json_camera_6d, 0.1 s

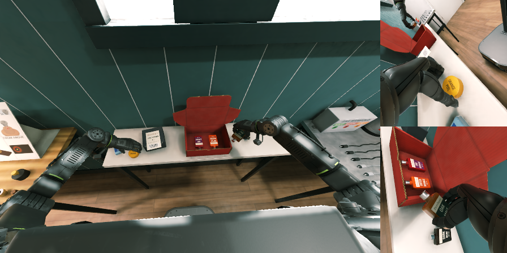R 265 41 676, 8 54 84, -68 -59 44, 44, tips 13 11 105, 18 68 105, 3 68 105, -10 68 102, -23 63 92. L -324 140 703, 0 51 86, -100 6 -4, 76, tips 13 5 105, 18 -83 105, 3 -84 106, -10 -84 102, -23 -83 88. Base. Head -4 53. Camera 1491, 0 -60 -80
{"right": {"position": [0.265, 0.041, 0.676], "rotation": [-0.728, 0.608, -0.317, -0.681, -0.586, 0.439], "gripper": 0.044, "thumb": [0.013, 0.011, 0.105], "index": [0.018, 0.068, 0.105], "middle": [0.003, 0.068, 0.105], "ring": [-0.010, 0.068, 0.102], "little": [-0.023, 0.063, 0.092]}, "left": {"position": [-0.324, 0.140, 0.703], "rotation": [0.071, 0.857, -0.510, -0.997, 0.059, -0.040], "gripper": 0.076, "thumb": [0.013, 0.005, 0.105], "index": [0.018, -0.083, 0.105], "middle": [0.003, -0.084, 0.106], "ring": [-0.010, -0.084, 0.102], "little": [-0.023, -0.083, 0.088]}, "base": [0.000, 0.000, 0.000], "head": [-0.063, 0.930]}

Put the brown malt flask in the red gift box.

{"right": {"position": [0.228, 0.036, 0.678], "rotation": [-0.536, 0.733, -0.418, -0.843, -0.434, 0.319], "gripper": 0.029, "thumb": [0.014, 0.041, 0.097], "index": [0.018, 0.051, 0.102], "middle": [0.003, 0.057, 0.103], "ring": [-0.010, 0.065, 0.102], "little": [-0.023, 0.063, 0.092]}, "left": {"position": [-0.324, 0.140, 0.703], "rotation": [0.071, 0.858, -0.509, -0.997, 0.059, -0.040], "gripper": 0.076, "thumb": [0.012, 0.005, 0.105], "index": [0.018, -0.083, 0.105], "middle": [0.003, -0.085, 0.105], "ring": [-0.010, -0.085, 0.102], "little": [-0.023, -0.083, 0.089]}, "base": [0.000, 0.000, 0.000], "head": [-0.064, 0.927]}
